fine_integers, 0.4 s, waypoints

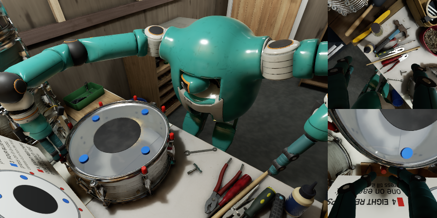R 615 -263 943, 0 4 -100, 3 100 4, 26, tips 0 -22 145, 12 21 147, -12 21 146. L 374 346 1028, 1 1 -100, 68 -73 0, 126, tips 0 75 146, 12 -74 146, -12 -74 146. Base. Camera 709 233 1378, -62 -45 -64, -54 84 -7
61526,-26262,94334,-495,-31404,-562,2611,0,-2186,14550,1151,2149,14683,-1151,2121,14643,37374,34569,102777,-29145,-11498,-239,12610,0,7512,14566,1152,-7440,14637,-1151,-7418,14650,0,0,0

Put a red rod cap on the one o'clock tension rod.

61605,-23519,94331,-499,-31382,-446,2710,0,-2196,14547,1151,2152,14694,-1152,2128,14708,37323,34625,102751,-29139,-11461,-241,12610,0,7501,14571,1152,-7412,14605,-1151,-7368,14618,-13,-23,-1
